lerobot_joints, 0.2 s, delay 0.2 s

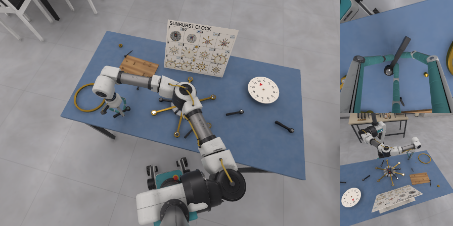R joints 94 -4 -84 64 -95 94 -132, 548 195 861, 0 0 -100, 94 34 0, 18, tips 0 -11 197, 16 7 199, -15 8 200. Torso joints 256. Base. Camera 140 -13 1754, 35 -8 -93, -22 -98 0
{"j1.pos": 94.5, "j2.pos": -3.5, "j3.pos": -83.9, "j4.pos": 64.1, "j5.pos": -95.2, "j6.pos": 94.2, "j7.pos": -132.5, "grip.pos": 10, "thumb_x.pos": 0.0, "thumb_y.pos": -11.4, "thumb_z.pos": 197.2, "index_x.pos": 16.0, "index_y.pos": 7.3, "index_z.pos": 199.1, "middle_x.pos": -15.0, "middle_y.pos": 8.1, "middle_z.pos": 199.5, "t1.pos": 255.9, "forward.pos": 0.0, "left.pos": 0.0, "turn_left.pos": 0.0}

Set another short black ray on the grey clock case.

{"j1.pos": 93.0, "j2.pos": 9.9, "j3.pos": -82.2, "j4.pos": 82.9, "j5.pos": -95.5, "j6.pos": 94.1, "j7.pos": -85.7, "grip.pos": 2, "thumb_x.pos": 0.0, "thumb_y.pos": -3.7, "thumb_z.pos": 194.7, "index_x.pos": 13.7, "index_y.pos": 0.2, "index_z.pos": 197.2, "middle_x.pos": -13.3, "middle_y.pos": 1.3, "middle_z.pos": 198.0, "t1.pos": 255.9, "forward.pos": -0.2, "left.pos": 0.0, "turn_left.pos": 0.0}
